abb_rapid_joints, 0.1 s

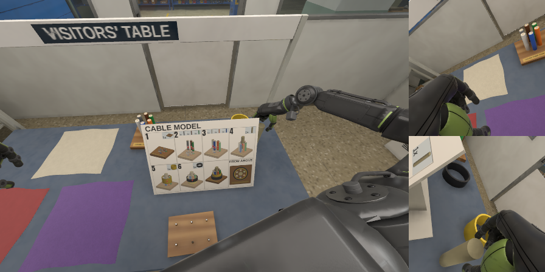R joints 31 87 -45 96 106 -44 -34, 435 -446 944, 0 0 -100, 85 53 -1, 29, tips 15 16 125, 15 77 125, 6 44 74, -10 40 66, -21 39 59. L joints 75 82 -54 130 75 -83 47, 401 320 1121, -1 0 -100, -100 -1 1, 25, tips 15 -19 124, 15 -74 126, 7 -43 74, -10 -41 66, -21 -39 60. Torso joints 472. Base. Head -22 50. Camera 93 -29 1436, 60 -24 -77, -37 -93 0
T_ROB_R: MoveAbsJ [31.4,86.5,-45.1,95.7,105.7,-44.2,-34.1], vmax, fine, tool0;
T_ROB_R: g_MoveTo 29.4;
T_ROB_R: Set_thumb [15.2,16.0,124.6];
T_ROB_R: Set_index [15.3,77.0,125.3];
T_ROB_R: Set_middle [6.4,43.7,73.6];
T_ROB_R: Set_ring [-9.8,40.0,65.7];
T_ROB_R: Set_little [-20.9,39.0,59.3];
T_ROB_L: MoveAbsJ [74.7,82.4,-53.6,130.1,75.3,-82.7,47.3], vmax, fine, tool0;
T_ROB_L: g_MoveTo 24.8;
T_ROB_L: Set_thumb [14.7,-19.1,124.4];
T_ROB_L: Set_index [15.3,-74.4,125.6];
T_ROB_L: Set_middle [6.7,-43.2,74.5];
T_ROB_L: Set_ring [-10.1,-40.6,66.3];
T_ROB_L: Set_little [-21.3,-38.8,59.8];
Set_torso [471.8];
Set_base [0.0,0.0,0.0];
Set_head [-21.9,50.0];

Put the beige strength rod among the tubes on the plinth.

T_ROB_R: MoveAbsJ [31.1,86.1,-45.3,95.4,105.6,-43.7,-34.5], vmax, fine, tool0;
T_ROB_R: g_MoveTo 32.6;
T_ROB_R: Set_thumb [14.7,14.0,124.6];
T_ROB_R: Set_index [15.3,79.6,125.3];
T_ROB_R: Set_middle [6.8,43.6,74.4];
T_ROB_R: Set_ring [-9.9,40.8,65.8];
T_ROB_R: Set_little [-21.1,39.0,60.5];
T_ROB_L: Set_thumb [14.9,-19.3,124.4];
T_ROB_L: Set_index [15.2,-74.6,125.6];
T_ROB_L: Set_middle [6.7,-43.2,74.6];
T_ROB_L: Set_ring [-10.2,-40.8,66.0];
T_ROB_L: Set_little [-20.9,-39.2,59.5];
Set_base [0.0,0.2,0.0];
